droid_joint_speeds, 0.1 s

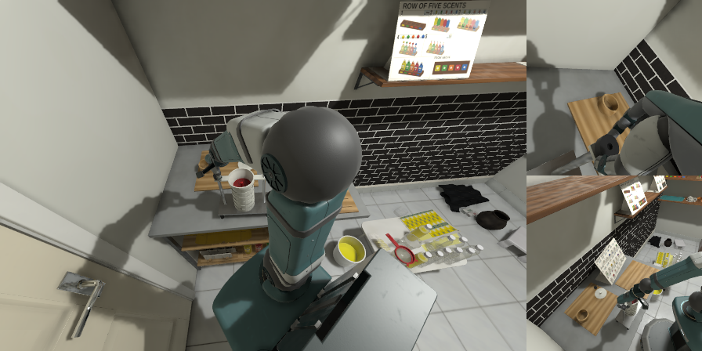R joints 6 -3 134 13 0, 485 -32 1064, 0 0 -100, 99 -11 0, 15, tips 15 26 125, 16 66 125, 6 45 69. Torso joints 649. Base. Head -39 49. Camera 1 123 1598, 51 -42 -75, -63 -77 0

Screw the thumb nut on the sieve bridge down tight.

[0.01, 0.00, 0.00, 0.00, -0.01, 0.79, -0.001, -0.020, 0.000, -0.011, 0.022, 0.000, 0.000, 0.000, 0.000, 0.000, 0.000, 0.000, 0.00, 0.00, 0.00]
